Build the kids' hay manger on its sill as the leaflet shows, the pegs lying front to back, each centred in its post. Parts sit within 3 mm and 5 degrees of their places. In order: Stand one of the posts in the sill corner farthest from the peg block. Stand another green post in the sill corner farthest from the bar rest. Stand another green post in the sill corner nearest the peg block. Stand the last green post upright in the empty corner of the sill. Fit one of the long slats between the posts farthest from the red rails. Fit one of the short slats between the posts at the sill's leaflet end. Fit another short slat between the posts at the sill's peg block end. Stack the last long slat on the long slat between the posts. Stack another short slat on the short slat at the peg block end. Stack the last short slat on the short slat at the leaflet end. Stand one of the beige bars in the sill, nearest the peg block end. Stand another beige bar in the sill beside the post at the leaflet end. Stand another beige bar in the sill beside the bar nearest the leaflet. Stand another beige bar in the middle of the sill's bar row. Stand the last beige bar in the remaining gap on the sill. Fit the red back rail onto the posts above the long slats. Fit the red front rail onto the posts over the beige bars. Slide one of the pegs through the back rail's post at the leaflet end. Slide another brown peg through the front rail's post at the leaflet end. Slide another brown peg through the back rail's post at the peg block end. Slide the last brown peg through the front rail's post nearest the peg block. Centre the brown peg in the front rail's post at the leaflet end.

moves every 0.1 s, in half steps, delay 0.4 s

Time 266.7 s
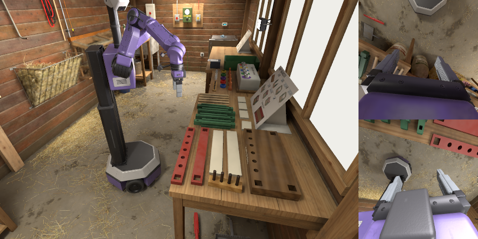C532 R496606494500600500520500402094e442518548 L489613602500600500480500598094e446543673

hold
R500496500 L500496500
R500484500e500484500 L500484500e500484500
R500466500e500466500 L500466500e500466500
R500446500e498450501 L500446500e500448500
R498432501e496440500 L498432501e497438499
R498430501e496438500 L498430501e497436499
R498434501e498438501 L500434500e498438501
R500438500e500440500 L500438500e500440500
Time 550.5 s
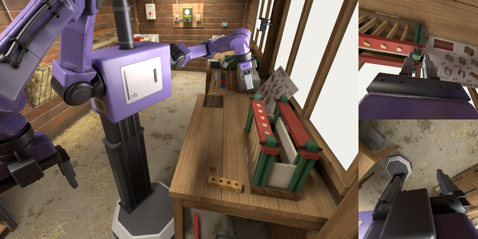C532 R436580308500600500436500423094e444491385 L583587462533594493520500598026e543558543

L508544499
L504530498
L502518499
hold
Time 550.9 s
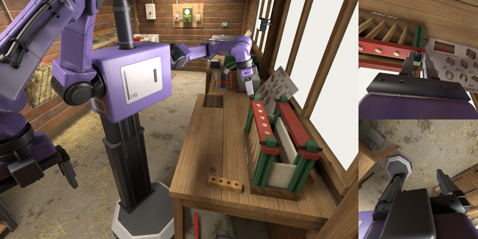C532 R436580308500600500436500423094e444491385 L585596462533594494519500598026e542560544

hold
L500500500
L500500500500500500474
hold
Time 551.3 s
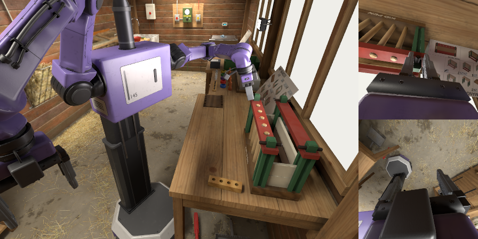C532 R436580308500600500436500423094e444491385 L586600461533594494519500598026e542561544

hold
hold
hold
L498498501
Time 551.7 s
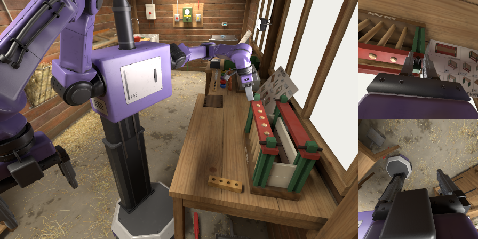C532 R436580308500600500436500423094e444491384 L586601461533594494519500598011e542561544

hold
L496498502
hold
hold
L498500501500500500515
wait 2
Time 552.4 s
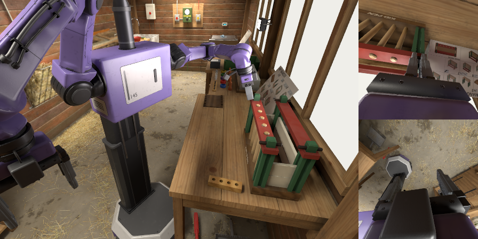C532 R436580308500600500436500423094e444491384 L586601462533594494519500598011e542561544

hold
hold
L497492499
L497484499
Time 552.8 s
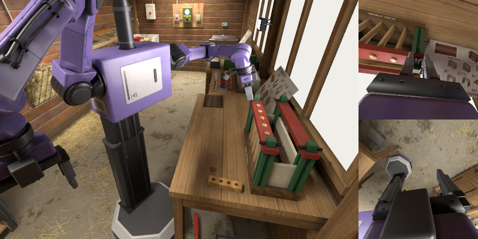C532 R436580308500600500436500423094e444491384 L586601462533594493519500598026e542561544

L496472500
L494462501
L490450502
L486442502
L484442503
L484446503
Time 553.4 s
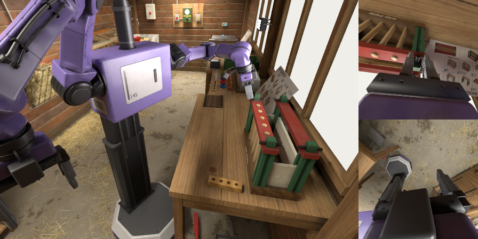C532 R436580308500600500436500423094e444491384 L585597462533594493519500598026e542561544

L488462503
hold
hold
hold
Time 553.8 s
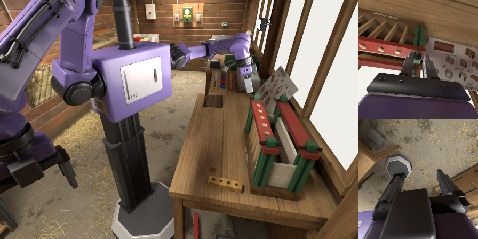C532 R436580308500600500436500423094e444491384 L583589462533594493519500598026e542559543

hold
L494488501
L484474503500500500540
L460450509500500500540
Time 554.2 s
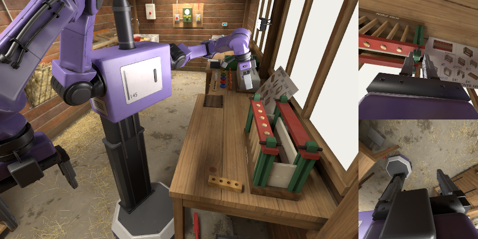C532 R436580308500600500436500423094e444491384 L582586462533594494519500598026e543558543

L434432514500500500540
L418426517500500500528
L414430518
L422442517
L436456513
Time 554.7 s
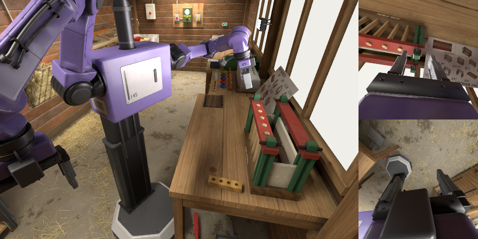C532 R436580308500600500436500423094e444491384 L579582463533594493519500598078e542558544

L456472509
hold
hold
hold
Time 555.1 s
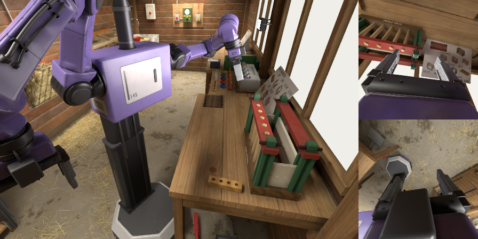C532 R436580308500600500436500423094e444491384 L567571465533594493519500598093e542557544

hold
hold
hold
hold
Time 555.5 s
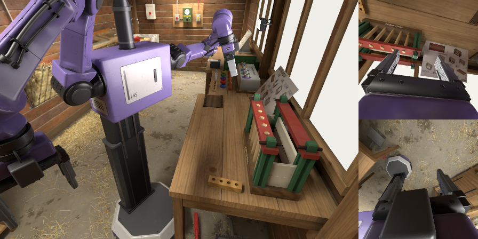C532 R436580308500600500436500423094e444491384 L563569466533594493519500598093e542557544

hold
hold
hold
hold
